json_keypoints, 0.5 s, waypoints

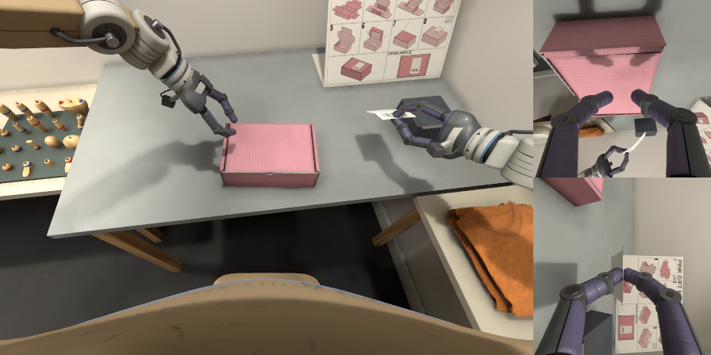R 469 -296 167, 76 52 -37, 42 3 91, 0, tips 0 -5 145, 0 7 146. L 481 82 134, 0 -53 -85, 100 -2 2, 21, tips 0 19 146, 0 -18 146. Base. Head 0 60. Camera 87 -2 565, 50 0 -87, 0 -100 0
{"right": {"points": [377.6, -359.2, 211.7, 465.1, -296.5, 157.7, 473.6, -295.9, 175.8], "thumb": [0.0, -5.3, 144.9], "index": [0.0, 6.6, 145.9]}, "left": {"points": [480.6, 145.4, 236.2, 501.4, 81.8, 134.5, 460.9, 82.5, 133.8], "thumb": [0.0, 18.7, 146.4], "index": [0.0, -18.4, 146.2]}, "base": [0.0, 0.0, 0.000], "head": [0.000, 1.046]}

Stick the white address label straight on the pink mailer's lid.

{"right": {"points": [351.2, -225.9, 212.3, 440.9, -166.7, 158.0, 449.5, -166.5, 176.1], "thumb": [0.0, 3.0, 140.8], "index": [0.0, -7.6, 138.8]}, "left": {"points": [480.5, 145.4, 236.4, 501.4, 81.8, 134.8, 460.9, 82.6, 134.1], "thumb": [0.0, 18.4, 145.9], "index": [0.0, -18.8, 146.3]}, "head": [0.000, 1.044]}
